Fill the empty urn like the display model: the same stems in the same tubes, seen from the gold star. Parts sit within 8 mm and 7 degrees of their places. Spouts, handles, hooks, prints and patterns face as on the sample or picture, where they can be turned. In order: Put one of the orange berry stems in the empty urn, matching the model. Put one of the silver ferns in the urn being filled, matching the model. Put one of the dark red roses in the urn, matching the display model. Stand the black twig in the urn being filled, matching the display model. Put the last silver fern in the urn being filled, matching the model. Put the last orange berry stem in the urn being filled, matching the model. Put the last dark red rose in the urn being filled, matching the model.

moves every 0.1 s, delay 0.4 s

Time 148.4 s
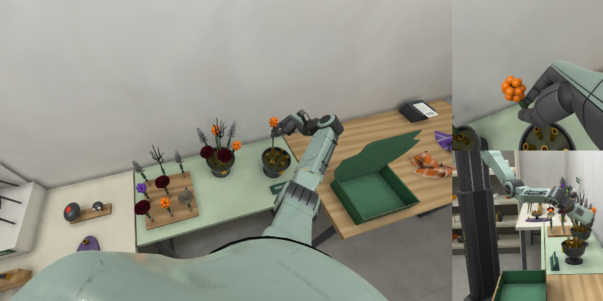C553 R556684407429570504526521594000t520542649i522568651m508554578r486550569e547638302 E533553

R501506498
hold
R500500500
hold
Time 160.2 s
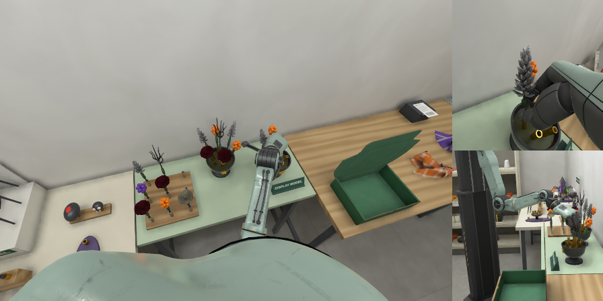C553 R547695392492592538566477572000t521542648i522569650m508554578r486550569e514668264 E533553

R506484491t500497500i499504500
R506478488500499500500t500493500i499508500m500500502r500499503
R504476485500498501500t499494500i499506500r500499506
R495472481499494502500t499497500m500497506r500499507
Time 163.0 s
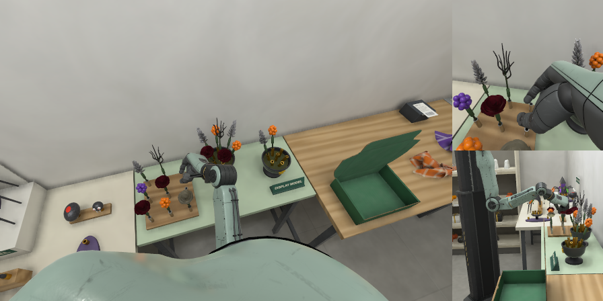C553 R454692353442581491481497598011t519535648i521578651m508553589r486548579e506671247 E533553

R482516493t500501500i500497499
R483514493500500500500i500496499
R486511495t500505499i501493498m500500497r500500498
R492505497t500502500i500499500m500500501r500500501
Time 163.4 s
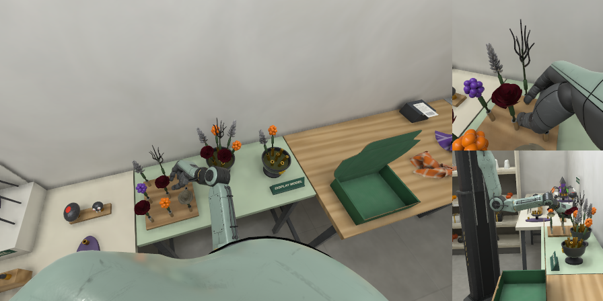C553 R443706353439577480466498594011t519535648i521578651m508553589r486548579e505670253 E533553

R498502499t500502500i500499500m499500500r500500499
Rt500504499i500497499m500500497r500501497
Rt500499500i500501500m500500501r500500501
Ri500503501r500500502
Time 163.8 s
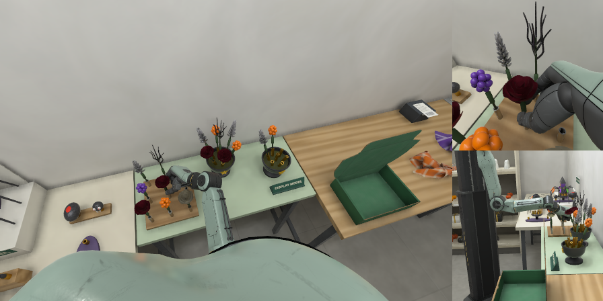C553 R436712351439577479465498594008t520536648i521574650m508553589r486548579e504670252 E533553

Rt500497501m500500502
Rm500500501
Rt500503500i500497500
Rt500505500i500495500
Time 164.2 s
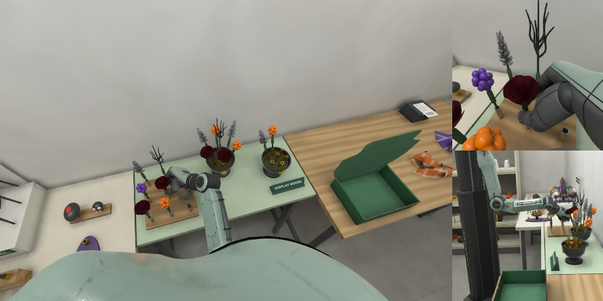C553 R435712351439577479465498594003t520540648i521571649m508553587r486549577e504670252 E533553

Ri500495500
Rt500504500i501495500
Rt500503500i501494500
Rt500499500i500498500
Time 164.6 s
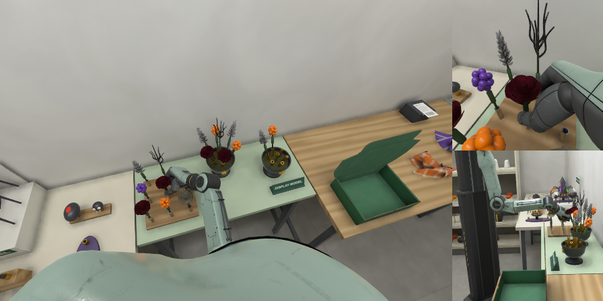C553 R436712351439577479465498594007t519537648i521575650m508553590r486548580e504670252 E533553

Rt500503499i500496498m500500498r500500498
Rt501506498i501494497m500499496r500500496
R500493500t501507498i501495498
R500482500t501508498i501494499m500500496r500500496
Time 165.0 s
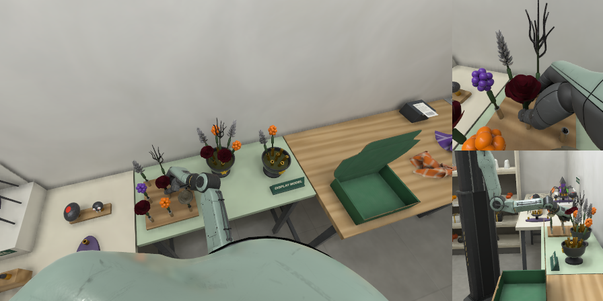C553 R436712351439577479465498594000t520542649i522569651m508552590r486548580e504670252 E533553

R500474500m500500496r500500497
R501469500m500500496r500500497
R508468500502500499500t500506499i501493498m500500496r500501497
R517469500503500498500
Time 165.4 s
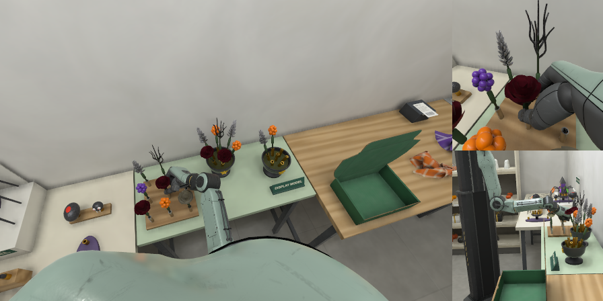C553 R436711350439577479465498594000t520542648i522568650m508552587r486549577e504670252 E533553

R529471499504500497500m500500497r500501497
R539472499505499497500
R545475499504499497500i501494498m500501498r500501498
R548479500503500498500
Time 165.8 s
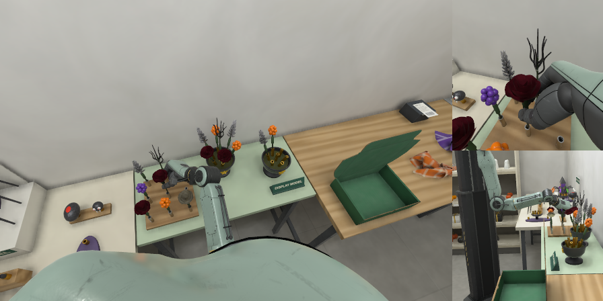C553 R438697350440578481465496594000t520542649i522569651m508552581r486549572e505670251 E533553

R549483501503500498500
R550485503503499497500
R551487505502499497500
R551489507502499498500
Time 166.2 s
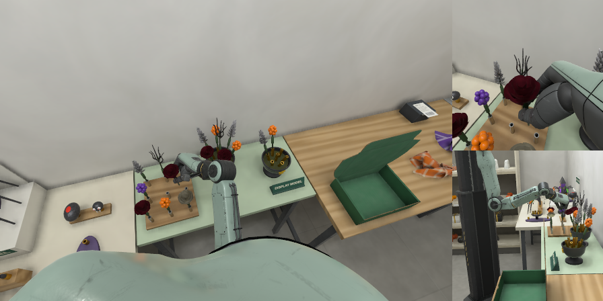C553 R453686351443581486465492593000t519542649i522568651m508552579r486550570e506670250 E533553

R551492509502500498500t502507498
R552494509502500498500
R552495511502500498500
R552497513502499498500
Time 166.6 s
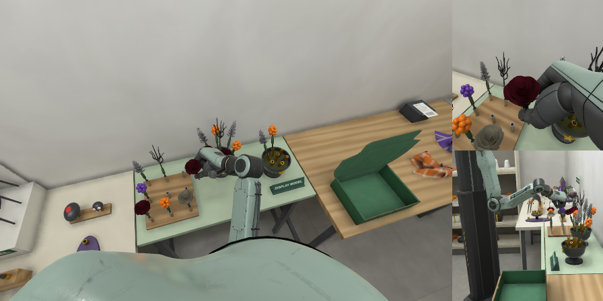C553 R478679352446584490465488593000t519542649i522568650m508553578r486551570e510670254 E533553

R551499514502499498500
R550500515501500498500
R549502517501500498500
R549504518502500498500
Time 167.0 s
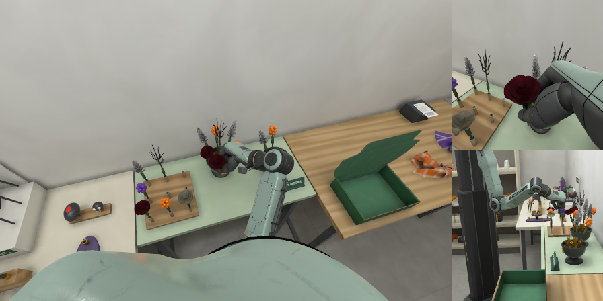C553 R497676356448585493465486592000t520543649i522569650m508553578r486551570e515669260 E533553

R549506519
R548508520501501498500
R544510520
R539512519501500498500
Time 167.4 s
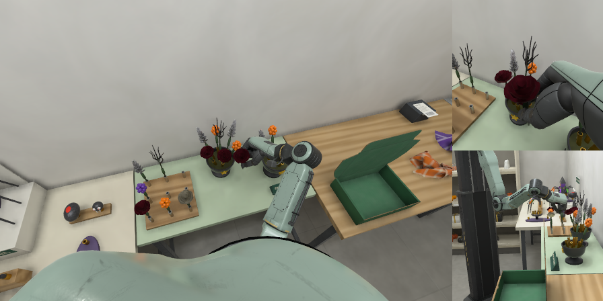C553 R522676364450586495463484592000t520543649i522569650m508553578r486551570e528663272 E533553

R530511516502500498500
R521510511
R511507505
R503502502
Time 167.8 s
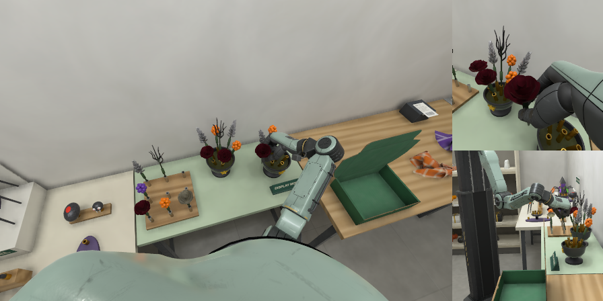C553 R540680371451587496464483592000t520543649i522569650m508553578r486551570e536658279 E533553

hold
R499500500500500499500
hold
R499501501499501499500
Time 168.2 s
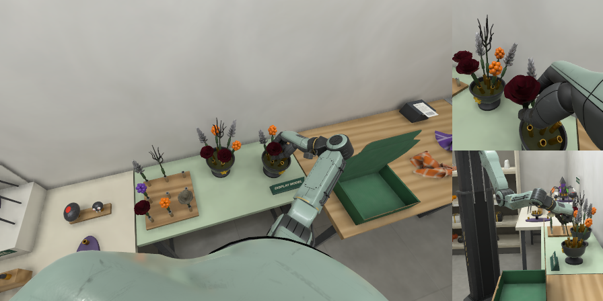C553 R551684376452588498463482591000t520543649i522569650m508553578r486551570e542653284 E533553

R499503502498501498500
R500506502498501498500
R501508502
R501507501
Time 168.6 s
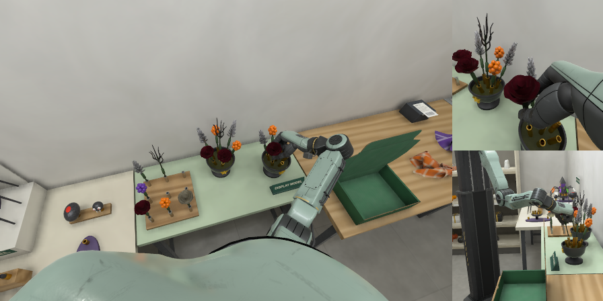C553 R551684377453588498463483591000t520543649i522569650m508553578r486551570e542653284 E533553

R501503501
hold
hold
R502505501
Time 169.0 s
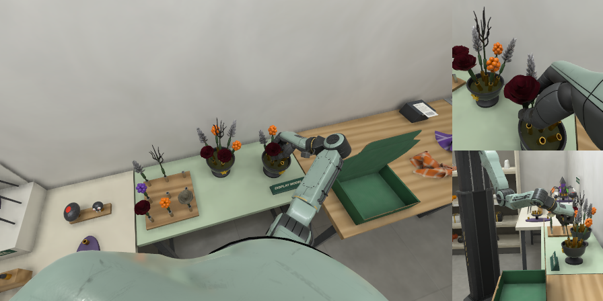C553 R551687377454589496464485592000t520543649i522569650m508553578r486551570e542653285 E533553

R503512502
R503515503
R503515504
R503512503
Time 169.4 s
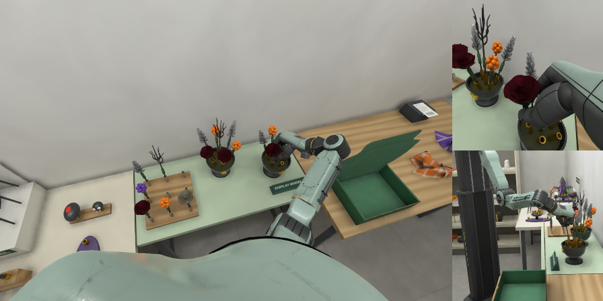C553 R551688378454589496464485592000t520543649i522569650m508553578r486551570e542653285 E533553

R502508501t501505499i500496499
R501503501t500502500i500499500
R501500501t500499500i500501500
hold
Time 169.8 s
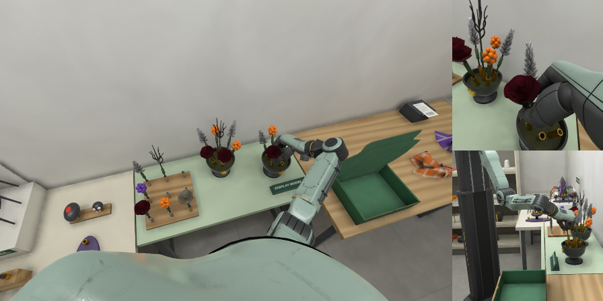C553 R552693379454589496464485592000t520543649i522569650m508553578r486551570e543652286 E533553

R502499501t500499500i500501500
R507493501t500499500i500501500
R513485502t500497500i500503500
R516480503t500494499i499507499m500500502r500499503
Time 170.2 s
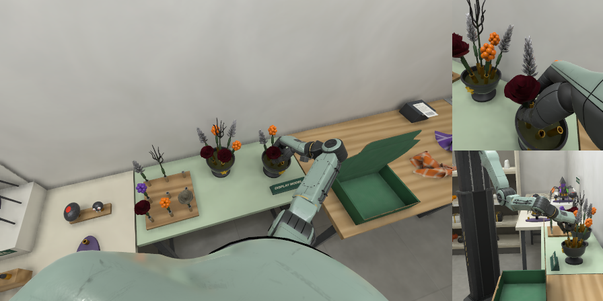C553 R553695380454589496464485592000t520542649i522570651m508553578r486551570e543651287 E533553

R515477502t500494500m500498505r500499506
R510470500m500497506r500498507
R503464497500501499500m500497505r500499506
R490464493500502499500m500500503r500499504
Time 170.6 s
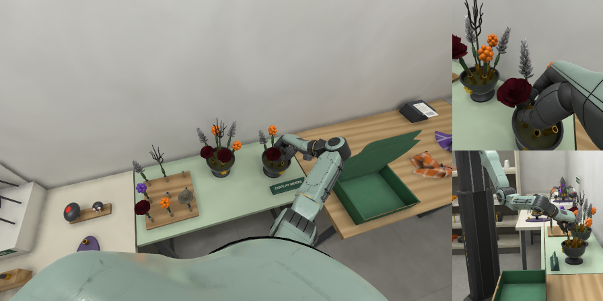C553 R556692380455589497464485592003t520540649i522571651m508553578r486551570e545650287 E533553

R478467490501503499500m500500503r500500503
R466474488501503499500
R458481487500504498500m500501502
R452489488500504499500m500501502
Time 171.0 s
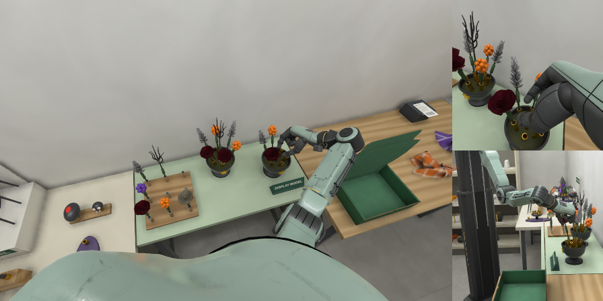C553 R560679380455589497465485592010t520534649i521577650m508550584r486549577e548647289 E533553

R448493488501504500500
R448496489501504500500m499501502
R448499490500505500500
R448501491499505501500
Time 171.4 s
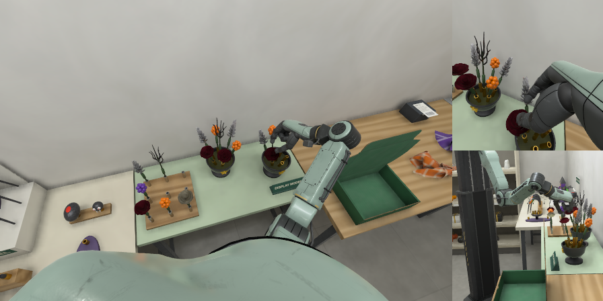C553 R547668375458591501470485594011t520534649i521578650m508550587r486549580e539655283 E533553

R448503492499504502500
R448504493500504502500
R448505493500505502500
R449506494499505503500
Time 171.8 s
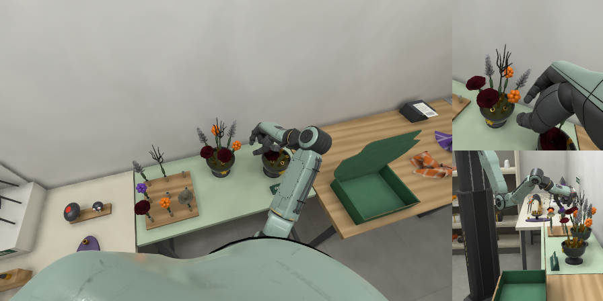C553 R525666371459591505476485596012t520534649i521578650m508552589r486549580e526663274 E533553

R449507495498505503500
R449509497498505503500
R449511498498505504500
R450513499498505505500
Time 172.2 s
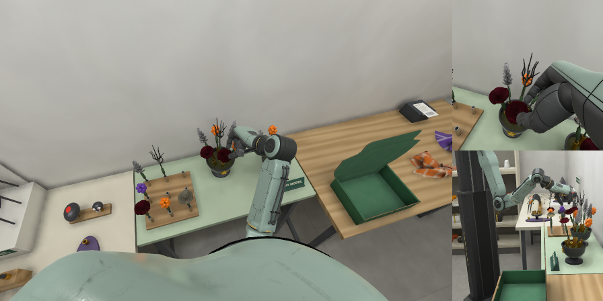C553 R499667367458590507485485598012t520534649i521578650m508552589r486549580e513668263 E533553

R451515500498505505500
R453519501498505505500
R454523503497505505500
R457528505497504505500
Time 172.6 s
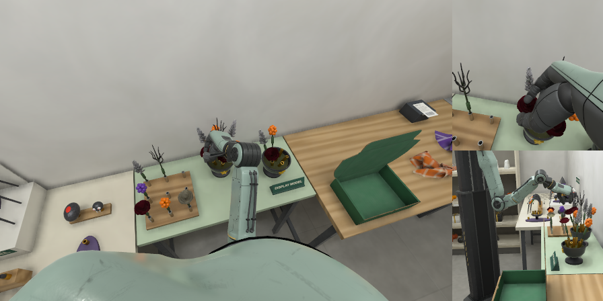C553 R479671366455589507492488599012t520534649i521578650m508552589r486549580e508669258 E533553

R460532506497504505500
R465537507497504505500
R471540508498504504500
R478537508499503503500
